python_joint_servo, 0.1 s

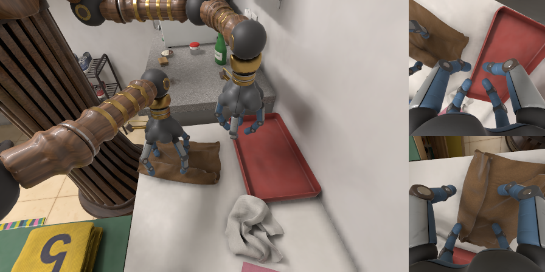R joints 33 87 -102 122 75 -97 22, 553 -121 859, 10 -27 -96, 39 90 -22, 129, tips 0 -74 179, 74 0 179, 0 74 179, -74 0 179. L joints 19 88 -85 79 87 -94 -31, 766 11 963, 0 0 -100, 0 100 0, 44, tips 0 32 179, 32 0 179, 0 -32 179, -32 0 179. Torso joints 254. Base. Camera 834 -444 1419, -26 62 -74, 94 33 -5
right.servo_j([0.578, 1.518, -1.780, 2.125, 1.311, -1.698, 0.381])
right.gripper.move(0.129)
right.move_thumb(0.000, -0.074, 0.179)
right.move_index(0.074, 0.000, 0.179)
right.move_middle(0.000, 0.074, 0.179)
right.move_ring(-0.074, 0.000, 0.179)
left.servo_j([0.329, 1.533, -1.481, 1.374, 1.514, -1.649, -0.535])
left.gripper.move(0.044)
left.move_thumb(0.000, 0.032, 0.179)
left.move_index(0.032, 0.000, 0.179)
left.move_middle(0.000, -0.032, 0.179)
left.move_ring(-0.032, 0.000, 0.179)
torso.move(0.254)
base.move(0.000, 0.000, 0.000)

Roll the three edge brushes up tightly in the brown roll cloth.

right.servo_j([0.574, 1.517, -1.767, 2.119, 1.322, -1.700, 0.386])
right.gripper.move(0.119)
right.move_thumb(0.000, -0.069, 0.179)
right.move_index(0.070, 0.000, 0.179)
right.move_middle(0.000, 0.070, 0.179)
right.move_ring(-0.070, 0.000, 0.179)
left.move_index(0.031, 0.000, 0.179)
left.move_middle(0.000, -0.031, 0.179)
left.move_ring(-0.031, 0.000, 0.179)
